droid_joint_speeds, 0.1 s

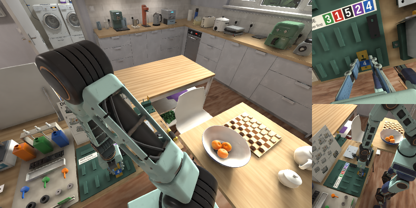R joints -37 41 -1 130 6 10 23, 312 207 36, -1 0 -100, 12 -99 0, 35. Torso joints 430. Base. Camera -3 104 771, 67 -27 -69, -37 -93 0

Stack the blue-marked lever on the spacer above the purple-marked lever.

[-0.03, -0.26, -0.03, 0.08, -0.01, 0.17, 0.01, 1.00, 0.001, 0.000, 0.000, 0.00]
